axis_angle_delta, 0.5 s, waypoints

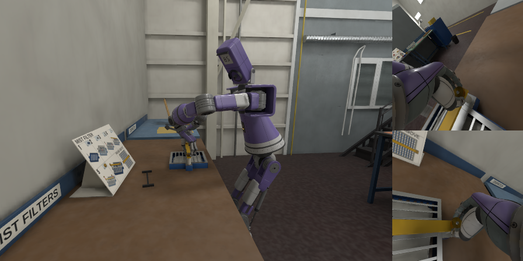R 413 -134 104, 0 0 -100, 86 -52 0, 23, tips 14 28 124, 24 66 125, 6 66 125, -10 43 56. L 418 134 103, -1 0 -100, 79 -61 0, 23, tips 16 -29 123, 24 -67 125, 6 -66 124, -10 -43 56. Base. Camera 481 1252 465, -9 -98 -19, -100 10 0

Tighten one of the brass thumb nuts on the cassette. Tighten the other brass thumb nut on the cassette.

right position: 0.0 0.0 0.0; rotation: -0.23 0.20 -0.95 1.8; gripper: 0.9; thumb: 0.4 1.4 -0.4; index: -0.1 -0.7 -0.2; middle: 0.0 -0.6 -0.2; ring: 0.0 0.0 0.0
left position: 0.0 0.0 0.0; rotation: 0.09 -0.15 -0.98 1.8; gripper: 0.8; thumb: -0.1 -1.5 -0.5; index: -0.1 0.8 -0.2; middle: 0.0 0.7 -0.2; ring: 0.0 0.1 0.1
base: 0.0 0.0 0.0
